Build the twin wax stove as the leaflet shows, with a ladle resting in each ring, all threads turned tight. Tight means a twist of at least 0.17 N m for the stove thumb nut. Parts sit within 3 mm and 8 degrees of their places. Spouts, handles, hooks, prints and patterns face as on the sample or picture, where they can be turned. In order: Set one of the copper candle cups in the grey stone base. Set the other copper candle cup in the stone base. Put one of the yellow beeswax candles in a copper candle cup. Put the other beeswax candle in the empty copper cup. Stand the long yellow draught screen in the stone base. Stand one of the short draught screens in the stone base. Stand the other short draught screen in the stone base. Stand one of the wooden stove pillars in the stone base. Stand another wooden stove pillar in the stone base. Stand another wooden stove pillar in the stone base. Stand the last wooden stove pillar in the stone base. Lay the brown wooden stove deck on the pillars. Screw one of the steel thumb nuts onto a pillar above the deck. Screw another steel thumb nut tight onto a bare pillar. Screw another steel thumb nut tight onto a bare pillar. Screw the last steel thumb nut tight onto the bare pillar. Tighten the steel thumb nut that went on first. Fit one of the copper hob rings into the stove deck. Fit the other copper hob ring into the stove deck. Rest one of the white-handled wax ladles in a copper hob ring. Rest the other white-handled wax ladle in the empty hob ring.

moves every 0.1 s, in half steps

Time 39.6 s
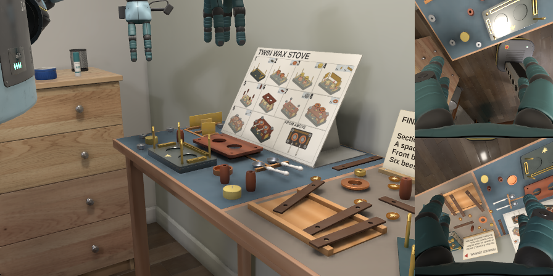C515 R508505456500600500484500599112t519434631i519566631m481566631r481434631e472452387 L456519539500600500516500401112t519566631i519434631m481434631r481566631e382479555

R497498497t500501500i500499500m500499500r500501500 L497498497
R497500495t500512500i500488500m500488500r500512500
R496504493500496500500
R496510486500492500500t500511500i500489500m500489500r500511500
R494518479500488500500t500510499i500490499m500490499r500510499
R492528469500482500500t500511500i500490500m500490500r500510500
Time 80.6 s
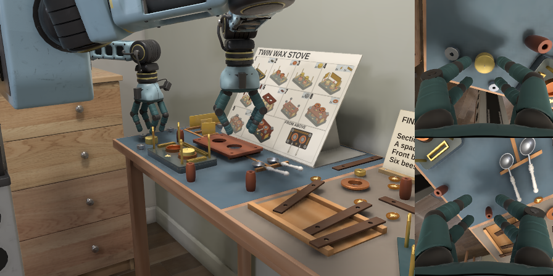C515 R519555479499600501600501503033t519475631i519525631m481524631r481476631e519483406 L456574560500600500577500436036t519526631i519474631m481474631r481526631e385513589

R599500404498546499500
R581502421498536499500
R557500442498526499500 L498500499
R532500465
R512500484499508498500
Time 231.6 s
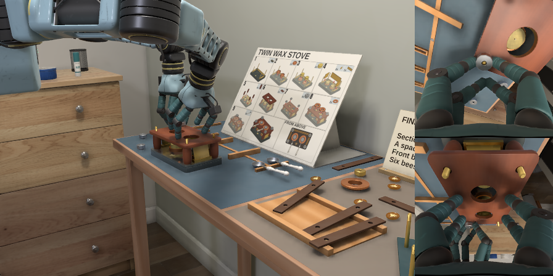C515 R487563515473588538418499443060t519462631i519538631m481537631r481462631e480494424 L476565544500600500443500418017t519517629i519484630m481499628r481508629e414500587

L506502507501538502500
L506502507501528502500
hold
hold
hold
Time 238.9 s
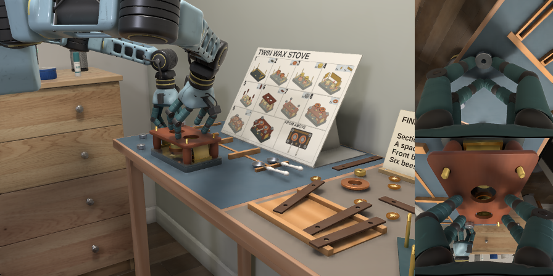C515 R487563515474589538417500444060t519462631i519538631m481537631r481462631e480494424 L466582587500600500594500467018t518517630i519483630m481494627r481506626e395508606

L513454493500478500500t500488496i500520492m500506497r500494497
L521444484500456500500t500493497i500513496m500499500r500501500
L529446478500436500500t500494498i500512497m500498501r500502501
Rt501503501 L533454475500428500500t501492497i500515495m500501500r500499500
L529466478500436500500t501490496i500517493m500504498r500496498
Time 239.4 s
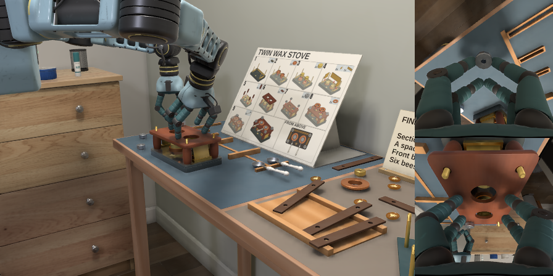C515 R487563515474589538417500444060t519462631i519538631m481537631r481462631e480493424 L470571583500600500600500502019t518517630i519482631m481493627r481507627e398504605

L523476484501452502500t500488496i500520492m500507497r500493497
L512488491501472502500t500487495i500522491m500509496r500491496
Lt500486495i500524489m500510495r500490495
Lt500486494
hold
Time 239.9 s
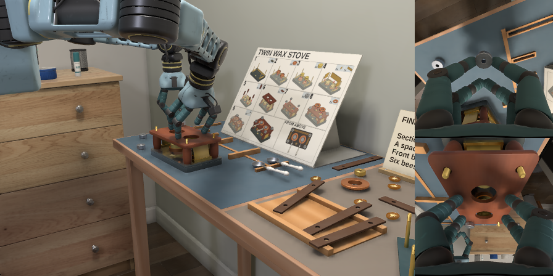C515 R487563515474589538417500444060t519462631i519538631m481537631r481462631e480493424 L472569581500600501598500519018t519517630i519483631m481494627r481506626e401503603

Ri500495502
hold
L503500495500496500500
L503498487500488500500
L503492472500472500500
Rt502502501 L502488452500454500500
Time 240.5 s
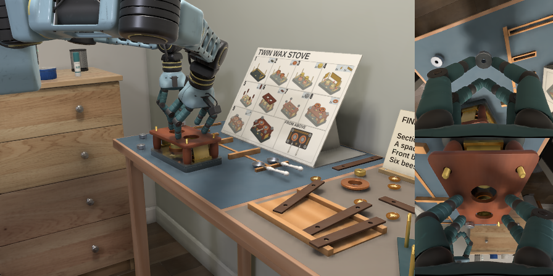C515 R487563515474589538417500444060t519462631i519538631m481537631r481462631e480493424 L472568579500600501597500525018t519517630i519483631m481494627r481506626e401503603

L502482435500438500500
L503480425498428501500
Rt501502501 L503480423498424501500
L502480421498422501500
L504480420500422500500
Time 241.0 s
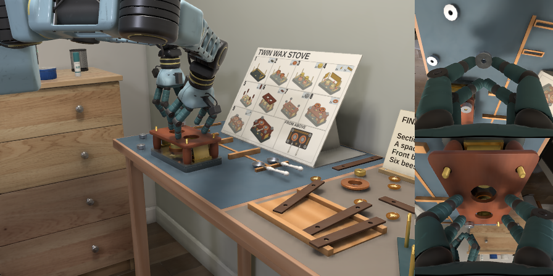C515 R487563515474589538418500443060t519462631i519538631m481537631r481462631e480493424 L472564566500600500577500563018t519517630i519483631m481494627r481506626e405502599

Ri500494501 L504478420500422500500
L504478420500422500500
L502478421498422501500
Rt501502500 L502480421498420501500
L502480421498420501500
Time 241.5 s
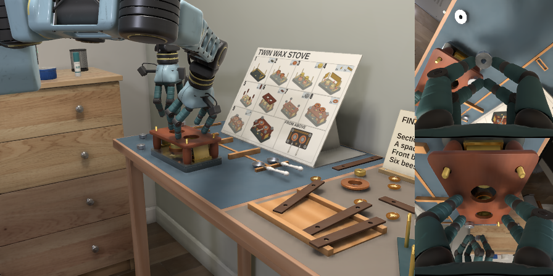C515 R487563515474589538417500444060t519462631i519538631m481537631r481462631e480493424 L472559548500600500526500597018t519517630i519483631m481494627r481506626e411502592

L503484423500422500500
L503490425500426500500
L503502439500438500500
L502518460498460501500
L501526481498480501500
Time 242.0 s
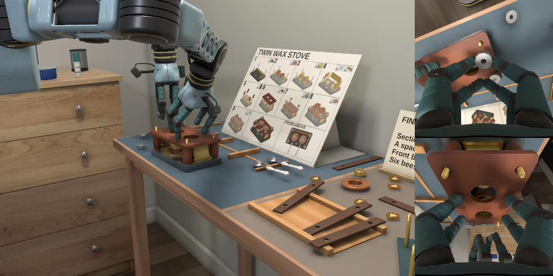C515 R487563515474588538418500443060t519462631i519538631m481537631r481462631e480493424 L472557533500600500478500597018t519517630i519483631m481494627r481506626e416502584

hold
hold
L502504501t500491498i501517493m500503499r500497499
Lt500496499i501511496m500497501r500503501
Ri500495502 Li501511496
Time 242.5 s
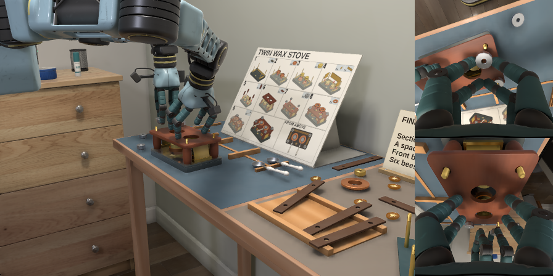C515 R487563515474589538417500443060t519462631i519538631m481537631r481462631e480493424 L472560532500600500475500597019t519518631i519483631m481494627r481507627e416503583

L501502502i501511496
Rt500503501 L492504500t500494498i501511496
L484508500
L481514499
L487520499
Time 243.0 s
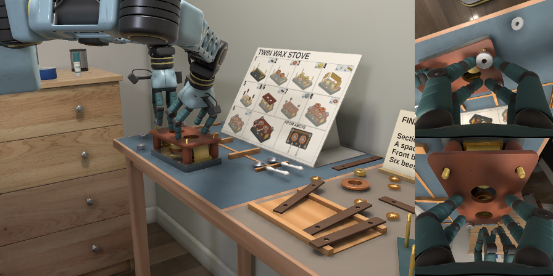C515 R487563515474588538417500444060t518462631i519538631m481537631r481462631e480493424 L470561532500600500475500597020t519518631i519483631m481492628r481509627e415504585

Rt501503501 L496524501
L501524502
hold
L501510502
Lt500493498i501512496m500501500r500499500
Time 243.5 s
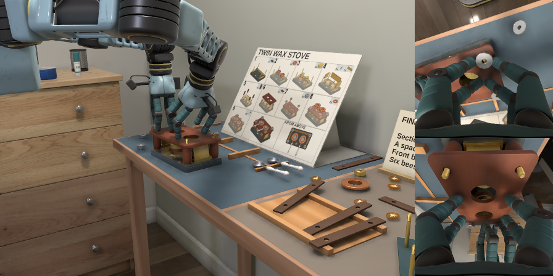C515 R487563515474589539417500444060t518462631i519538631m481537631r481462631e480493424 L469564532500600500475500597019t519518631i519483631m481492628r481509627e415505585

Lt500494498i501511496
Lt500492498i501513495m500503499r500497499
Lt500491497i501516494m500504498r500496498
L502504501500512500500t500488496i501519492m500507496r500493497
L503502497500532500500t500487495i501521490m500509495r500491495
L503502489500566500500t500486495i501524489m500510495r500490495
L502502483500600500500i501524489
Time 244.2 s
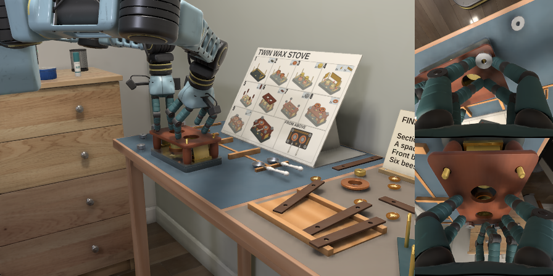C515 R487563515474588539417500444060t518462631i519538631m481537631r481462631e480493424 L469565531500600500490500599018t519517630i519483630m481494626r481506626e415505584

L498504478500628500500i501524489
L494504477500640500500i501523489
L489504480500644500500
L485502483500646500500
Rt502503500 L482502486500646500500
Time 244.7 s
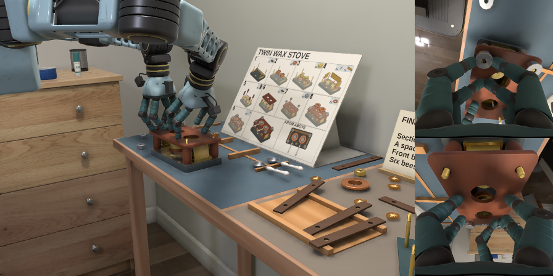C515 R487563515474588539417500444060t518462631i519538631m481537631r481462631e480493424 L468565526500600500576500565018t519517630i519483630m481494626r481506626e416503582

L479502491500646500500
L478504495500646500500i501523489
L478504502500646500500
L477502508500646500500i501523489
L478502512500646500500i501524489
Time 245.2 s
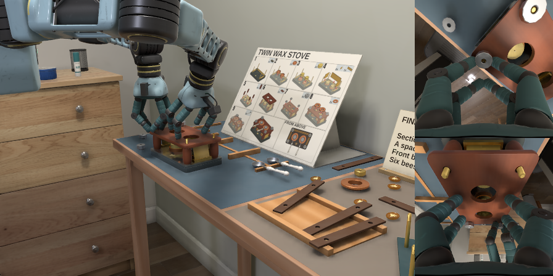C515 R487563515474589538418500443060t519462631i519538631m481537631r481462631e480494424 L462565525501600500594500466018t519517630i519483630m481494626r481506626e415502585

L484502517501646502500i501524489
L487504520501646502500i501524489
L492504523501646502500i501524489
Rt501504500 L496502526498646501500i501524489
Rt500504501 L501502527498646501500i501524489
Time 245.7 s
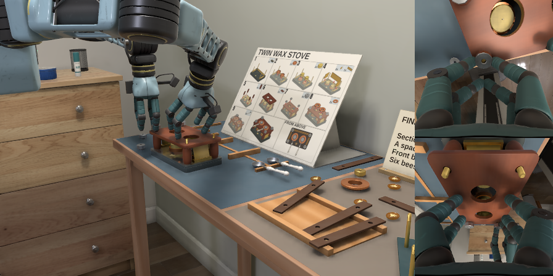C515 R487563515474589538418500443060t519462631i519538631m481537631r481462631e480493424 L459565529501600501518500402018t519516630i519483630m481494626r481506626e413500589

L507502527499646502500i501524488
L510504524501646502500i501524488
L516504523500646500500i502524488
Ri500494501 L522504519500646500500i502524489
L524502514500646500500i502524489
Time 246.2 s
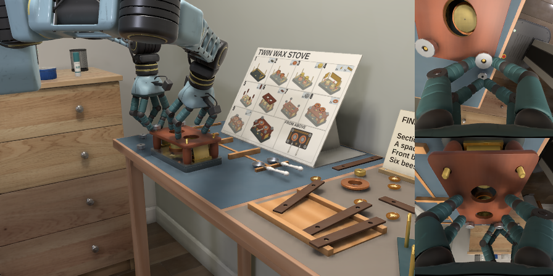C515 R487563515474589538417500444060t518462631i519538631m481537631r481462631e480493424 L460565535500600500424500435018t518517630i519483630m481494626r481506626e411498592

L527502509500646500500i502524489
L528504505500646500500i502524488
L527504501500634500500i502524489
L522504498500610500500i502524489
L515502496500576500500i502524489
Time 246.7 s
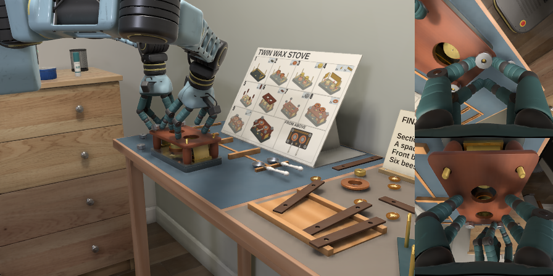C515 R487563515474589539417500444060t518462631i519538631m481537631r481462631e480493424 L465565536500600500404500528018t518517630i519483630m481494626r481506626e413498590

L510502497500542500500i502524489
Li502524489
Li502524489
Li502524489
Li502524489
Rt501503500 Lt500490496i501518492m500507496r500493496
Lt500497499i500506498m500502499r500498499
Lt500501500i500499500m500499500r500501500
Ri500493502 L501500502t500503500i500497500m500497500r500503500
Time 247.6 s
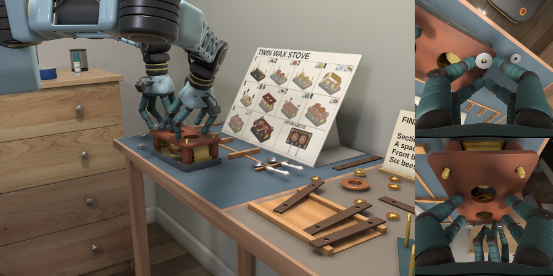C515 R487563515474589538417500444060t518462631i519538631m481537631r481462631e480493424 L466565535500600500411501545020t518518630i519482630m481493627r481507627e413498589

L501498502500496500500t500505500i500495500m500495500r500505500
L498498501500478500500t500504500
L496500499500452500500t500501500
L489502499500416500500t500501500i500499500m500492502r500508502
Rt502504501 L484502500501384502500m500490503r500509503
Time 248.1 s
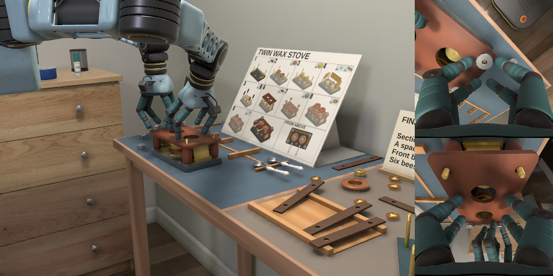C515 R487563515473588538417500444060t518462631i519538631m481537631r481462631e480493424 L465564535501600500403501524029t518522630i519477630m481488627r481512627e413498589

L481502499501364502500m500490504r500510504
L480502495500356500500t500501501i500499501m500493503r500507503
L481502491500354500500m500495502r500505502
L484502486498354501500
Rt501504501 L488502485498352501500
